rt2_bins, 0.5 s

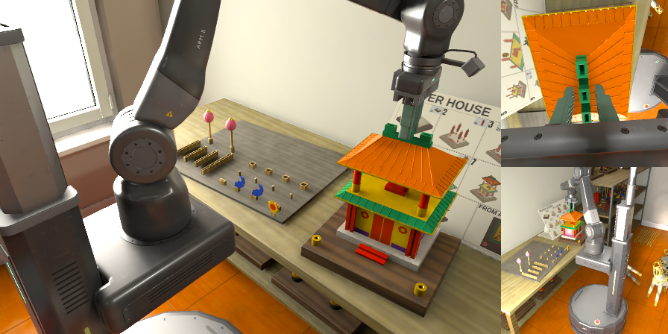R 462 -330 304, 0 0 -100, -100 -8 0, 28. Base. Camera -261 -605 651, 61 61 -52, 70 -72 -2

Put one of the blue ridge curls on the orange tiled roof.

0 116 171 158 136 129 128 199 128 128 128
